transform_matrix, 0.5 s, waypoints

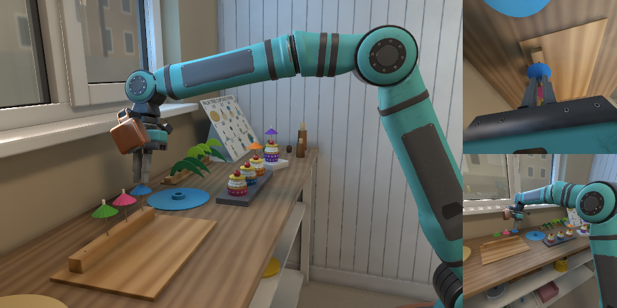R 761 383 124, -9 25 -96, -95 -32 0, 11. Camera 87 903 373, 58 -78 -23, -80 -60 -2
matrix: 0.312 -0.946 -0.088 0.761 -0.913 -0.324 0.247 0.383 -0.263 0.003 -0.965 0.124; gripper: 0.011

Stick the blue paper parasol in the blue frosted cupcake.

matrix: 0.312 -0.946 -0.086 0.760 -0.914 -0.324 0.245 0.384 -0.260 0.002 -0.966 0.124; gripper: 0.003
